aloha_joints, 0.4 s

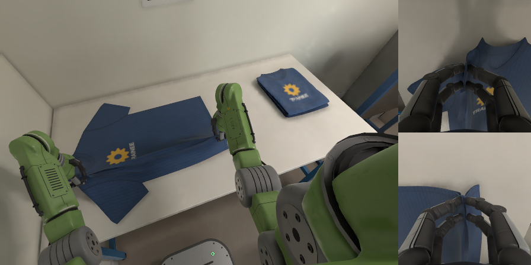R joints 11 -9 66 45 138 122 -53, 529 -283 86, 5 0 -100, -100 0 -5, 2, tips 18 -11 145, 18 8 144, -18 9 144, -18 -9 144. L joints 15 0 44 64 132 133 -63, 527 310 86, 5 1 -100, 100 0 5, 1, tips 18 10 145, 18 -7 144, -18 -8 144, -18 8 144. Torso joints 753. Base. Head -20 54. Camera 102 -25 789, 55 -20 -81, -34 -94 0
[0.253, 0.003, 0.776, 1.113, 2.297, 2.320, -1.104, 0.01, 0.018, 0.010, 0.145, 0.018, -0.007, 0.144, -0.018, -0.008, 0.144, -0.018, 0.008, 0.144, 0.195, -0.151, 1.144, 0.784, 2.416, 2.136, -0.934, 0.02, 0.018, -0.011, 0.145, 0.018, 0.008, 0.144, -0.018, 0.009, 0.144, -0.018, -0.009, 0.144, 0.753, 0.000, 0.000, 0.000, -0.350, 0.949]

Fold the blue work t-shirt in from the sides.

[0.269, -0.094, 0.916, 1.209, 2.249, 2.428, -1.183, 0.00, 0.018, -0.011, 0.133, 0.018, 0.022, 0.126, -0.018, 0.021, 0.126, -0.018, -0.023, 0.125, 0.204, -0.266, 1.285, 0.891, 2.385, 2.217, -0.987, 0.00, 0.018, 0.011, 0.133, 0.018, -0.021, 0.126, -0.018, -0.020, 0.126, -0.018, 0.021, 0.126, 0.753, 0.000, 0.000, 0.000, -0.351, 0.949]
